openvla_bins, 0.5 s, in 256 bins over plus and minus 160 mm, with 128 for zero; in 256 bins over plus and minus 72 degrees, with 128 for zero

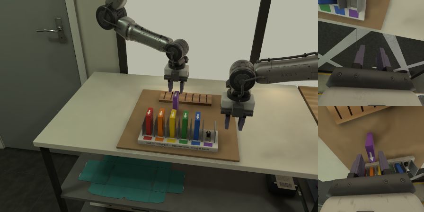R 74 -75 1145, 1 84 54, 97 12 -21, 37. L 242 57 865, 1 84 54, 98 9 -15, 32. Base. Camera 692, -1 -84 -54

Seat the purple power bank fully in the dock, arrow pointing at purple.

127 145 138 128 127 128 99 128 128 128 128 128 128 86 128 128 128
